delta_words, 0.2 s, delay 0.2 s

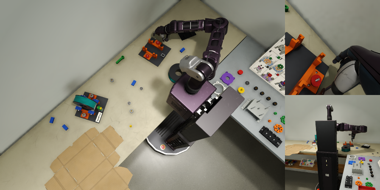R 105 1223 805, -1 100 -1, -82 0 57, 50, tips 12 -4 105, 12 80 106, 5 37 62, -9 34 55, -18 33 50. Base. Camera 1305, -1 96 29, 100 1 0

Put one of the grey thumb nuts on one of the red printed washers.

R right 1 up 30 tipaway 0 close 23t500515500i500487500m500500500r500501500l500500499 B500500500
